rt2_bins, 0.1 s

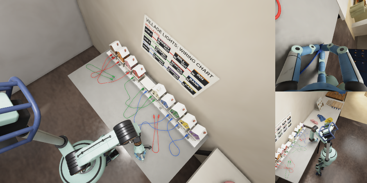R 269 -285 14, -32 -73 -60, -92 8 39, 9, tips 0 -13 142, 9 5 142, -11 10 143. Base. Camera 270 -131 1247, 27 23 -93, 74 -67 5

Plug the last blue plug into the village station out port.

0 128 128 132 128 128 128 255 128 128 128 128 128 128 128 128 128 128 128 128
